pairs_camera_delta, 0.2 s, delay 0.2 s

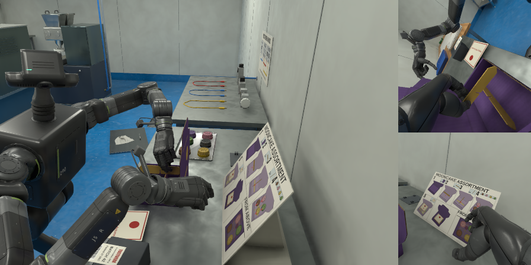R -9 181 762, 21 58 79, 95 -31 -2, 48, tips 15 4 125, 15 90 126, 6 44 74, -10 41 66, -21 39 60. L -113 130 1030, 31 90 30, 19 -37 91, 0, tips 16 -39 124, 24 -53 125, 7 -51 125, -10 -43 56, -22 -42 51. Base. Camera 656, 2 -91 -42

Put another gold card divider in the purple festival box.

R: position x=+0 y=+0 z=+0 grip=+1 thumb thumb_x=+0 thumb_y=+0 thumb_z=+0 middle middle_x=+0 middle_y=+0 middle_z=+0 ring ring_x=+0 ring_y=+0 ring_z=+0 little little_x=+0 little_y=+0 little_z=-1 | L: position x=+7 y=+4 z=+1 rotation rx=-0.2 ry=+0.1 rz=+0.0 thumb thumb_x=+1 thumb_y=-10 thumb_z=-4 index index_x=-1 index_y=+5 index_z=-2 middle middle_x=-1 middle_y=+5 middle_z=-3 ring ring_x=+0 ring_y=+0 ring_z=+0 little little_x=+0 little_y=+0 little_z=+0
